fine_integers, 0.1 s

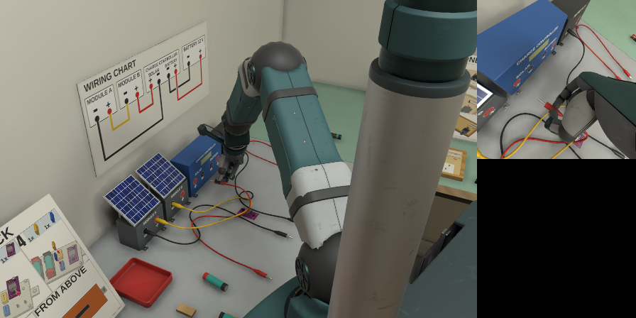R 607 -267 64, 2 47 -88, 34 -83 -44, 0, tips 19 34 107, 19 53 109, 6 45 62. Base. Camera -156 405 811, 60 -58 -54, -70 -72 0
60704,-26720,6445,-26207,-4517,-1472,0,1888,3378,10713,1885,5265,10879,638,4482,6222,0,0,0

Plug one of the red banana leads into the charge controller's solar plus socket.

62597,-26725,4282,-26379,-2994,-2693,0,1983,4983,9700,2297,3583,9627,635,4491,6256,1,0,0
